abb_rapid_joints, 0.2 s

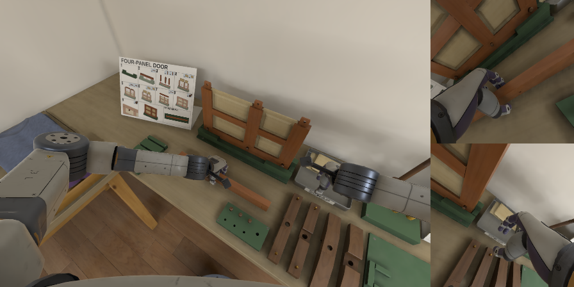R joints 52 72 -80 130 26 -80 98, 437 -321 142, 0 0 -100, 87 -50 0, 39, tips 15 20 124, 24 74 126, 6 74 125, -10 41 66, -21 39 60. L joints 65 28 -106 98 25 -48 70, 505 21 30, 0 0 -100, -87 50 0, 42, tips 15 -18 124, 23 -76 126, 6 -75 126, -10 -40 66, -22 -39 59. Torso joints 829. Base. Head 4 50. Camera 127 5 696, 64 5 -77, 7 -100 0
T_ROB_R: MoveAbsJ [51.6,72.2,-80.1,130.3,26.0,-79.7,97.5], vmax, fine, tool0;
T_ROB_R: g_MoveTo 38.9;
T_ROB_R: Set_thumb [15.1,19.9,124.5];
T_ROB_R: Set_index [23.9,73.7,125.7];
T_ROB_R: Set_middle [6.3,73.8,125.5];
T_ROB_R: Set_ring [-9.7,40.5,65.9];
T_ROB_R: Set_little [-21.3,39.0,59.9];
T_ROB_L: MoveAbsJ [65.3,28.3,-106.0,98.3,25.1,-47.7,69.8], vmax, fine, tool0;
T_ROB_L: g_MoveTo 42.0;
T_ROB_L: Set_thumb [14.9,-18.4,124.1];
T_ROB_L: Set_index [23.1,-75.6,125.5];
T_ROB_L: Set_middle [6.4,-75.3,125.5];
T_ROB_L: Set_ring [-9.6,-40.2,66.1];
T_ROB_L: Set_little [-21.5,-39.2,59.2];
Set_torso [829.4];
Set_base [0.0,0.0,0.0];
Set_head [4.1,50.1];

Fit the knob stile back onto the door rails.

T_ROB_R: Set_thumb [15.2,20.0,124.5];
T_ROB_R: Set_index [23.8,73.9,125.1];
T_ROB_R: Set_middle [5.5,73.7,125.3];
T_ROB_R: Set_little [-21.1,39.0,60.0];
T_ROB_L: g_MoveTo 22.3;
T_ROB_L: Set_thumb [16.4,-32.9,124.6];
T_ROB_L: Set_index [21.6,-68.6,126.5];
T_ROB_L: Set_middle [3.4,-67.8,127.0];
T_ROB_L: Set_ring [-9.6,-39.7,65.5];
T_ROB_L: Set_little [-21.4,-39.3,59.2];
Set_base [-0.1,-0.1,0.0];
